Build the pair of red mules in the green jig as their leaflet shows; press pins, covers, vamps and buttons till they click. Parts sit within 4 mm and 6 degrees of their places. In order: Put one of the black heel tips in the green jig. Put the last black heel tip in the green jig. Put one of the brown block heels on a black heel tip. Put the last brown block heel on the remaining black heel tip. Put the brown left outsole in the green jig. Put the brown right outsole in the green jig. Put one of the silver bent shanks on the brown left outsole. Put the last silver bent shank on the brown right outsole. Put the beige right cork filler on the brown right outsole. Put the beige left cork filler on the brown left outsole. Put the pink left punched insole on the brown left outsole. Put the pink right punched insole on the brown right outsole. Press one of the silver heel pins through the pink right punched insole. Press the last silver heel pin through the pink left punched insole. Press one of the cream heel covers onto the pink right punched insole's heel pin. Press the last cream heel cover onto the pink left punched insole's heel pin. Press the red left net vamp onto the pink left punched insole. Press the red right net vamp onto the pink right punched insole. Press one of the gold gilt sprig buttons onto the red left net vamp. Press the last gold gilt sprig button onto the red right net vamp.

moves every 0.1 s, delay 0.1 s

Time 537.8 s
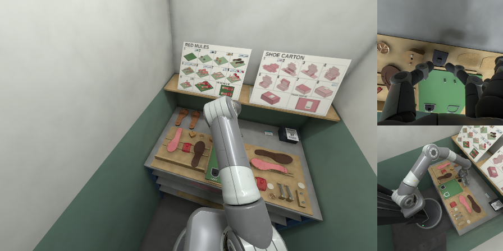C547 R568706416500600500598500480029t500472676i530624657m500525678r470623659e530582343

R500509499
R500514500i500501500
R500518501
R500518500
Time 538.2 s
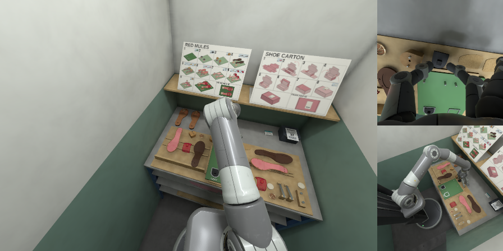C547 R568712416500600500598500480030t500472676i530626656m500525678r470623659e530585345

R500514500
R500508500
hold
hold
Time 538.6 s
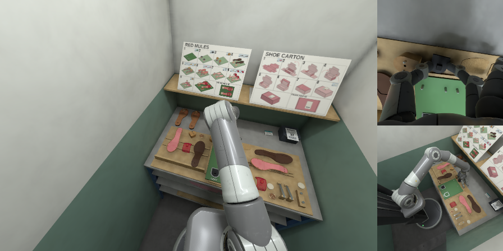C547 R568716416500600500598500480030t500472676i530625657m500525678r470623659e530588346

R500501500m500501500
Rt500507500m500495500
Rt500510500
Rt500505500
Rt500505500m500499500
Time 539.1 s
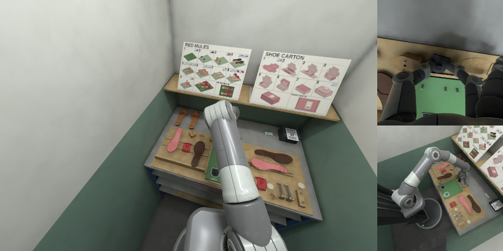C547 R568715416500600500598500480023t500478676i530625657m500524679r470623659e530588346

Rt500503499m500494498
Rt500506497i500496503m500489496r500498501
Rt500510496i500492507m500483494r500494505
Ri500493506r500492507
Ri500492506r500493505
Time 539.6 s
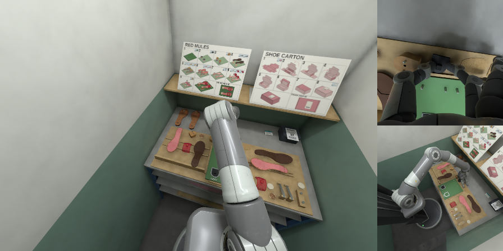C547 R568715416500600500598500480023t500477676i530620661m500524678r470616664e530588346

Ri500492506r500495504
Ri500492506r500495503
Ri500492505r500494503
hold
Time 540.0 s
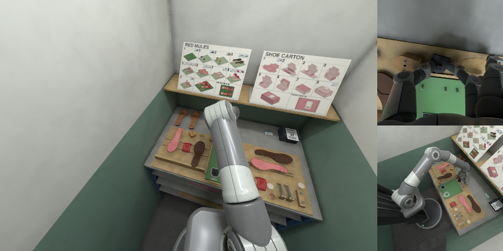C547 R568715416500600500598500480023t500477676i530609670m500524678r470607670e530588346

R500497499i500497502r500494504
R500488499i500495503r500492504
R501479491
R502475473500499499500i500498501r500497501e490468485
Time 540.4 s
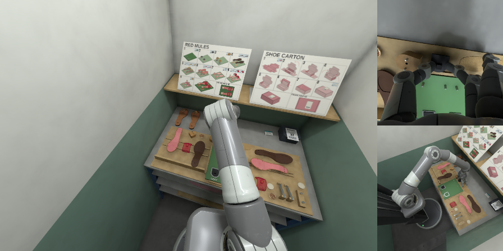C547 R568711414500600500598500480022t500478676i530602673m500523678r470598675e530583344

R503478457500498499500i500499500r500497501e489462481
R504486447499497499500
R505493441498497499500i500498501r500497501
R505496439498497499500i500496502
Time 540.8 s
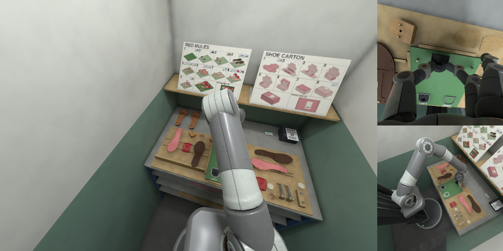C547 R570704392501600500599499484022t500478676i530601674m500523678r470595676e527566335

R504496439
R504496439498498500500
R505496441498497499500
R505496443498497499500
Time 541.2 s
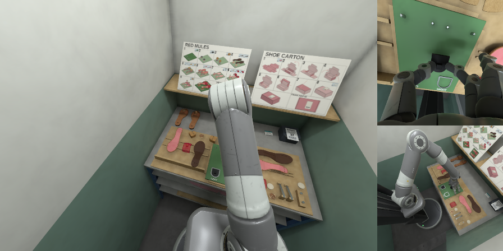C547 R572702365503600499599497488022t500478676i530598675m500523678r470595676e530552325

R503499447498498499500
R503505457
R503510470499499500500
R501512484
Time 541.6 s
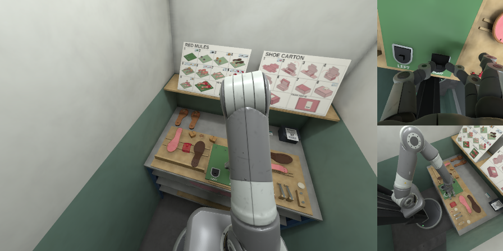C547 R573704346504600498599496490022t500478676i530598675m500523678r470595676e536546320

R500510494
R500505499499500500500
hold
hold
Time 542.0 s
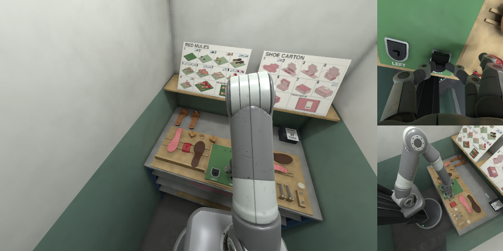C547 R573706344503600497599496491022t500478676i530598675m500523678r470595676e537548322

R502507500502504499500
R503513500503508499500
R502512499504506499500
R501508499504503499500
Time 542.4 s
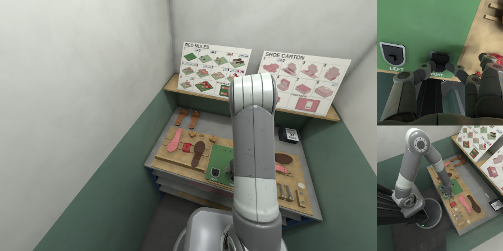C547 R574711344505600500598496483022t500478676i530598675m500523678r470595676e542549323

R500503498
R499501497
R499501498499499500500
R499501500497499501500
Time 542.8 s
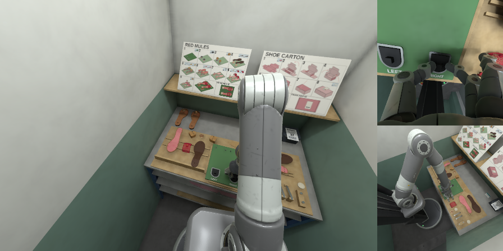C547 R574712343505600502598495482021t500478676i530598675m500523678r470595676e545549323

R500502501495500502500
R500503501495500501500
R500503501497500500500
R500503501
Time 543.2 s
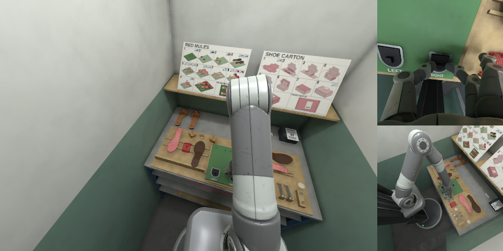C547 R574712343503600496598496482021t500478676i530598675m500523678r470595676e539552326

hold
hold
R500499501
R500495501
R500491501
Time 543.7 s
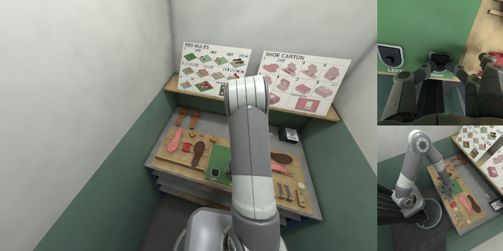C547 R574711343503600495598496482021t500478676i530598675m500523678r470595676e538552325

R500490500
R501490500
R501492500
R500496499
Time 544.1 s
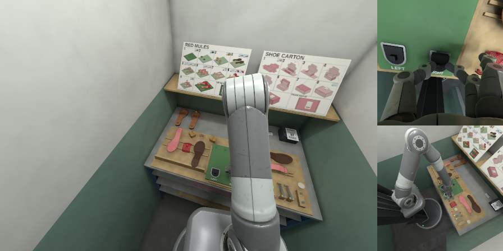C547 R574707344504600496598496482021t500478676i530598675m500523678r470595676e536549323

hold
R500500500
hold
hold
R500506501499502502500
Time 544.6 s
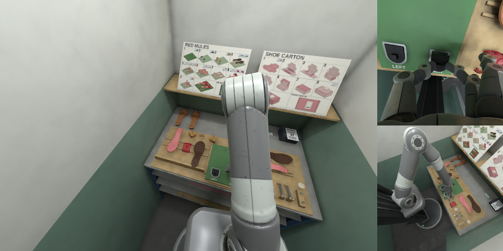C547 R574707343503600496598496482021t500478676i530598675m500523678r470595676e536549322

R501512501500505503500
R501513501502504501500
R500508499503501499500
R499503497
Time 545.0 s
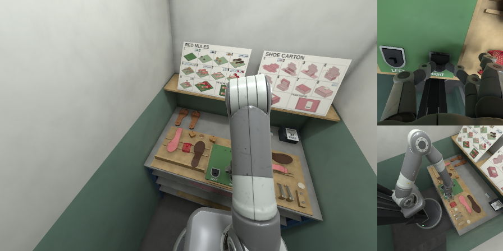C547 R574711344501600496597498478021t500478676i530598675m500523678r470595676e540551325

R499501497
R499502498499500501500
R499502499497500501500
R500502501495500502500
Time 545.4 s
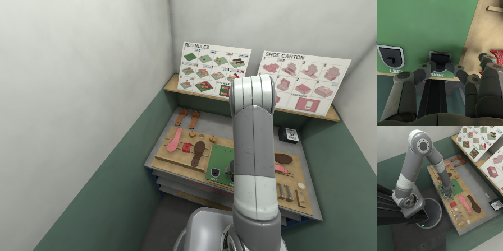C547 R574712343501600496598498478021t500478676i530598675m500523678r470595676e540552326

R500503501495500502500
R500503501497500501500e490509506
R500503501e493506504
R500503501499500500500e499503503
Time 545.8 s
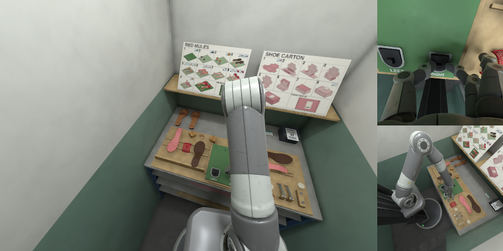C547 R574712343499600491597499478021t500478676i530598675m500523678r470595676e536555328

Re501502502
hold
hold
R500498501
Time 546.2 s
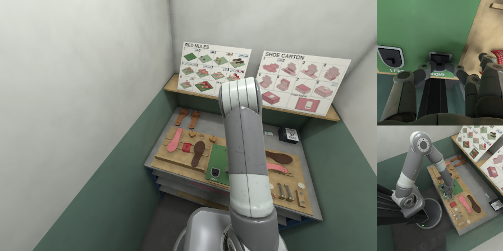C547 R574712343499600490597498478021t500478676i530598675m500523678r470595676e536555328

R500494501
R500491500
R500490499
R500491500
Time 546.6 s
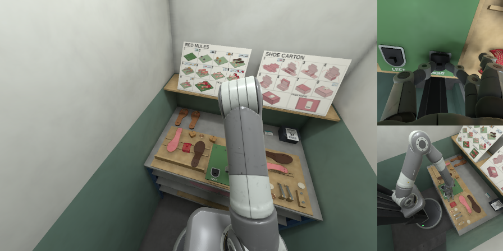C547 R574710343499600490597498478021t500478676i530598675m500523678r470595676e535553327

R500492501
hold
R500499500
hold
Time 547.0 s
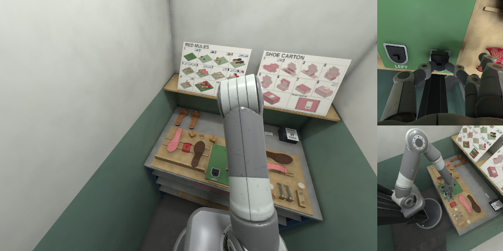C547 R574706343499600490597499478021t500478676i530598675m500523678r470595676e534551325

hold
R501506501499503502500
R502512502498505503500
R502512502500504502500
R500508500503501500500
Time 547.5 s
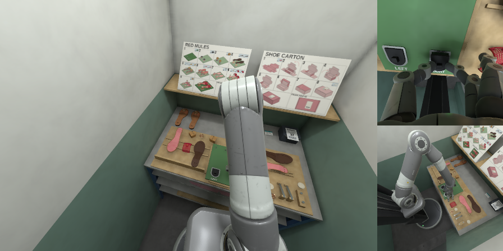C547 R574710344496599489596501473021t500478676i530598675m500523678r470595676e537555328

R499504497
R500501497
R499501498498500501500
R499502499496500501500
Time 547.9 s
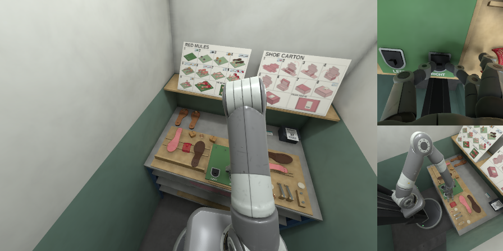C547 R574711343496599491596501473021t500478676i530598675m500523678r470595676e538555328

R500502500495500501500
R501502501495500502500
R501502501
R500501501
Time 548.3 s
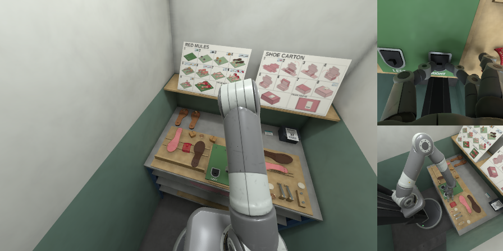C547 R574712343494598484596502473021t500478676i530598675m500522678r470595676e536558331

R500501501
hold
hold
R500500500
hold
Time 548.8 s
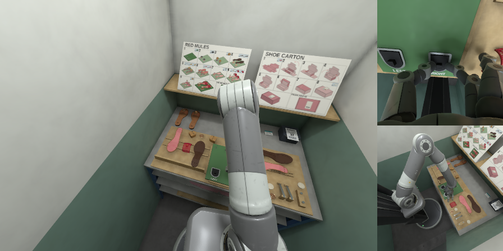C547 R574712343494598484596501473021t500478676i530598675m500522678r470595676e536558331

hold
hold
Rt500508497m500486495r500502500
Rt500504498i500510494m500492497r500512494
Rt500497499i500521487m500500499r500520489
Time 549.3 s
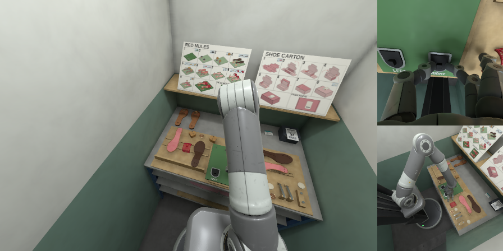C547 R574712343494599484596502473021t500478676i530600674m500522678r470599675e536558331

Rt500494500i500520487m500504500r500520487
Rt500493501i500514489r500516489
Rt500494501i500507494r500512491
R500498500t500495501i500505496m500503501
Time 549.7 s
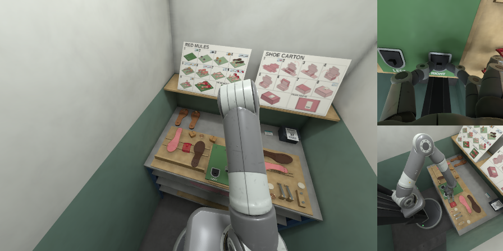C547 R574712343494599484596502473029t500472676i530618663m500525677r470622660e536558331

R500492500t500498500i500505496
R500487500t500501500i500505496m500501500
R500486500t500501500
R500490500t500501500m500499500
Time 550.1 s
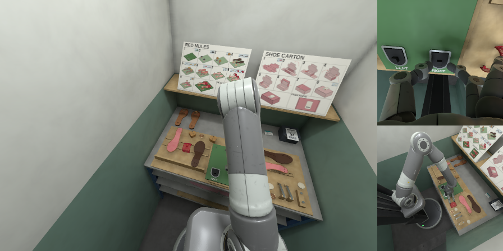C547 R574707343494599484596502473032t500471676i530623658m500527678r470624658e535555328

R500495501
hold
hold
hold
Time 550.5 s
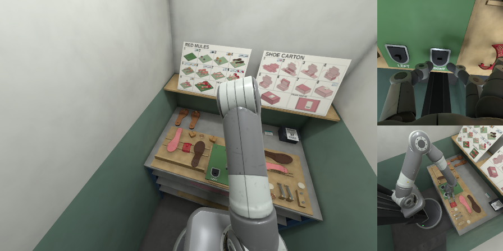C547 R574706344494599484596502473031t500471676i530624657m500526678r470624658e535554327

Rt500499501m500502501r500500499
Rt500486505i500493506m500515504r500494505
Rt500463506i500481513m500531504r500483512
Rt500449502i500472518m500551501r500475515
Rt500453496i500474514m500549496r500479511
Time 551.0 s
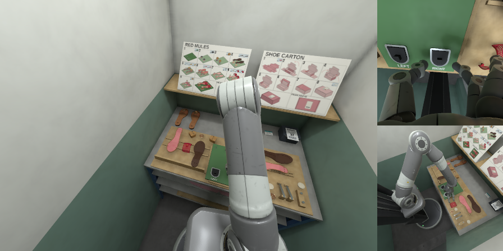C547 R574706344494599484596502473094t500440683i530607670m500558683r470603673e535554327

Ri500484508
Rt500482495m500514496
Rt500491497r500499499
Rt500495498r500499500
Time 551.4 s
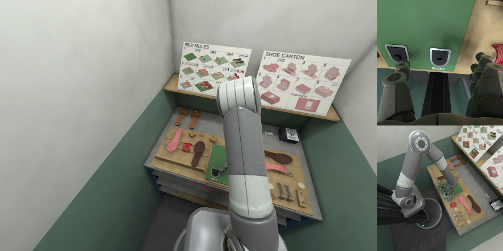C547 R574706344494599484596502473152t500409677i530591678m500589678r470591678e535554327

R500497500t500505499i500492500m500494500r500492500
R500488500t500510499i500487500m500488500r500487500
R495480506500502500500t500510499i500488500m500489500r500488500
R485477520501506499500t500509499i500489500m500490499r500489500
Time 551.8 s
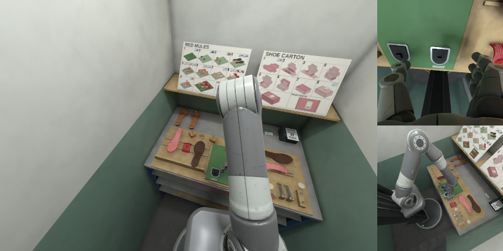C547 R573701345493599484596502472137t500418676i530578678m500578679r470578678e533551324

R476482533501509499500t500507500i500488500m500490500r500489500
R469491542502511499500t500507500i500488500m500489500r500489500
R466499547502513499500t500507500i500488500m500488500r500489500
R465501548502513499500t500507500i500488500m500489500r500489500
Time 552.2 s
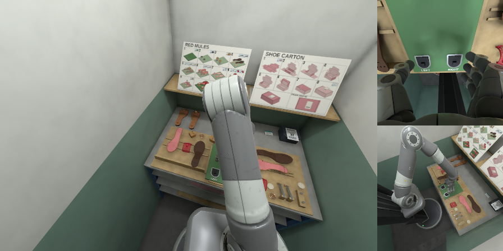C547 R561696362493599488590501456115t500427676i530564678m500565678r470565678e522553323

R464501548503513498500t500508500i500488500m500489500r500488500
R464501548503513498500t500509499i500488500m500488500r500488500
R465501547503513499500t500510500i500488500m500488500r500488500
R465501548503513499500t500510500i500488500m500488500r500488500
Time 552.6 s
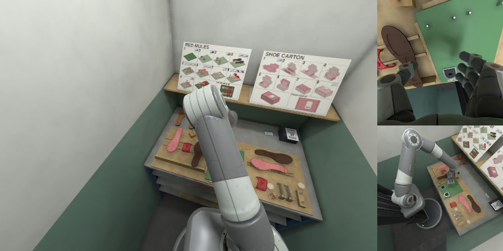C547 R545697384494600492579500439092t500436676i530549678m500551678r470550678e511562326

R465500548503513498500t500511500i500489500m500488500r500488500
R464500547503513498500t500511500i500495500m500495500r500495500
R464501548502513498500t500510500i500496500m500495500r500496500
R466501548502513498500t500511500i500498500
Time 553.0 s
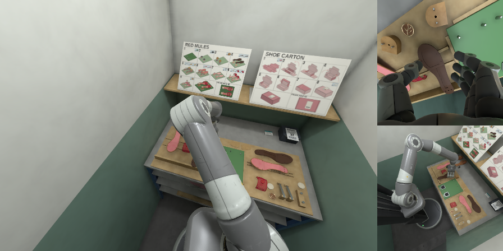C547 R529697405496600496565499424070t500448676i530540678m500541678r470541678e502575330

R465501547503513498500t500511500r500498500
R466501547503513498500t500505499i500497499m500496499r500496499
R469504542502512499500i500499500m500499500r500499500
R477510534502509499500t500504499i500498500m500498500r500498500
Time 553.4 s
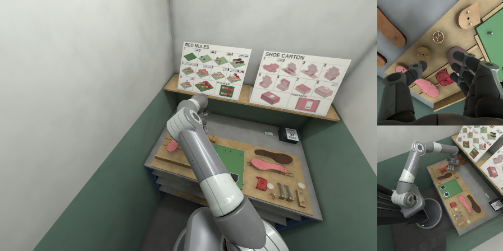C547 R513698425499600498548499412058t500456676i530537678m500537678r470538678e499592336

R484513524502506499500t500512498i500495499m500495499r500495499
R491513513502504500500t500501500i500501500m500501500r500500499
R498511506t500499501r500502500
R501505502t500497501
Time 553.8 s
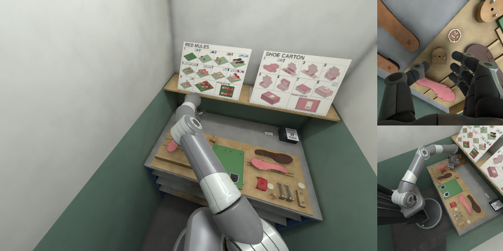C547 R508703432500600500542500409053t500460675i530537678m500537678r470537677e500601339

hold
hold
hold
R500509499500499500500
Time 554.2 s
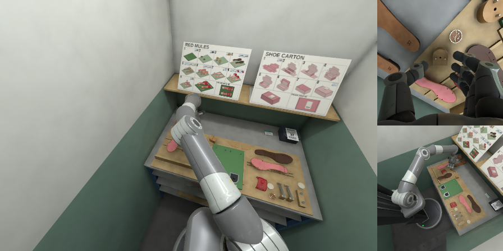C547 R509703432500600500543500410055t500459676i530538678m500538678r470538678e500601339

R500518499500498500500
R500521499500498500500
R500519500
R501516499
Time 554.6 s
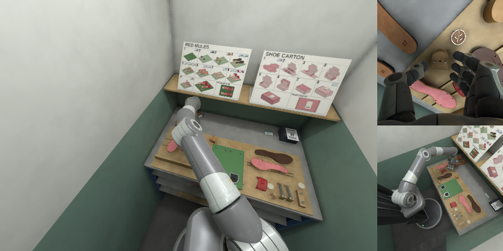C547 R508712432500600500545500411055t500459676i530538678m500538678r470538678e501606340

R501512500
R500506500
hold
hold
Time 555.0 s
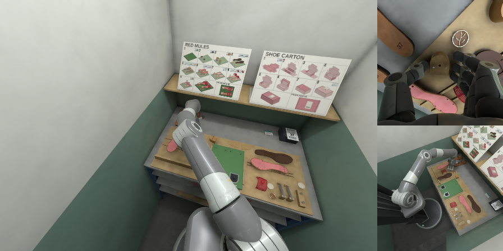C547 R509715432500600500545500411055t500459676i530538678m500538678r470538678e501608341

Rt500504500i500496500m500496500r500496500
Rt500512500i500489500m500488500r500489500
Rt500503500i500499500m500498500r500499500
Rt500502500i500498500m500498500r500499500
Ri500495500r500496500
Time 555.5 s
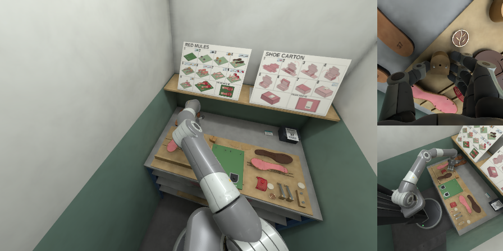C547 R508715432500600500545500411044t500465676i530533678m500533678r470533678e501608341

Ri500495500m500499500r500496500
Ri500495500r500496500
Rt500504500i500499500m500498500r500499500
Rt500510498i500497499m500495499r500497499
Rt500515496i500495498m500492498r500494498
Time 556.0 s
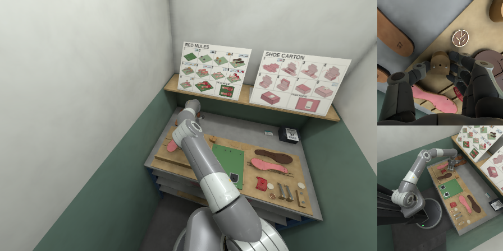C547 R508715432500600500545500411042t500467676i530527678m500532678r470528678e501608341

Ri500494499m500491498
Rt500513496i500493498m500488497r500495499
Rm500487497
Rt500510498i500494499m500488498r500499501
Rt500507498i500496499m500489498r500501501
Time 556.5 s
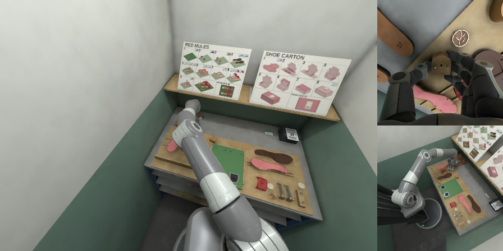C547 R508715432500600500545500411040t500470675i530526677m500533678r470522676e501608341

R500498500t500508498
R500490500500499500500m500490498
R501481498500497500500
R505477491500487500500
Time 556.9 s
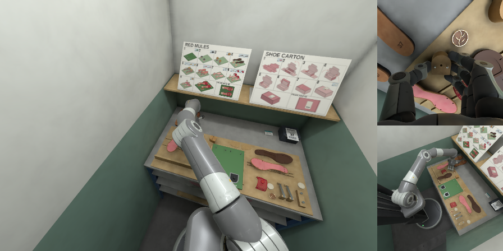C547 R508712431500600500546500411040t500469675i530526678m500533679r470523677e501604340

R508478484500476500500e493469490
R510485479499470500500t500509498i500495499
R511493476499467499500t500510497m500488497
R512498476500465499500t500512497i500494499r500499500
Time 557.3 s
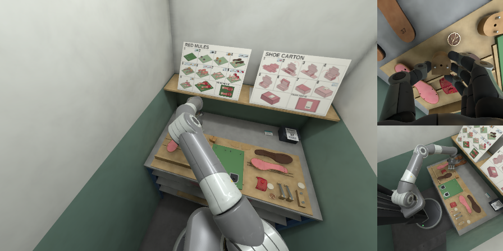C547 R511705425500600500571500429040t500469675i530526678m500533679r470523677e499594337

R511498476500465500500i500494498m500487497r500498499
R512498475499465499500t500513496i500493498
R512498475499465499500m500486497
R511498476500465500500
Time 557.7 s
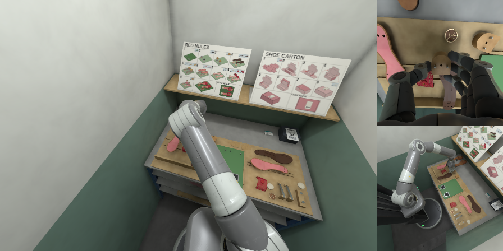C547 R517704414501600501597500476040t500470675i530526678m500533678r470521676e501581333

R511497476500465500500
R512497475499465499500
R512498476499466500500
R512498476500466500500
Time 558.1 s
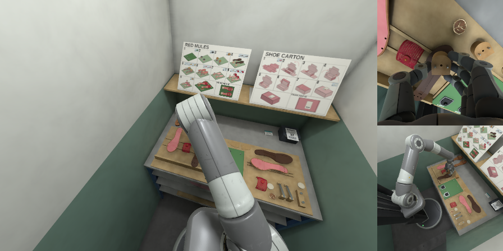C547 R522703402501600501593499537040t500470675i530526678m500532679r470521676e510566329

R512498476500465500500
R511498475499465500500
R511498476499466500500
R512498476500466500500
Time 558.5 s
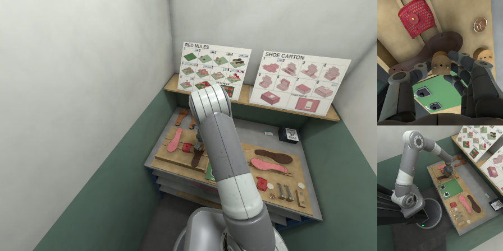C547 R528702391500600501561499580039t500470675i530526678m500532679r470521676e520557326

R512497476500465500500
R512497476500465500500
R512498476499466500500
R511499475499466500500
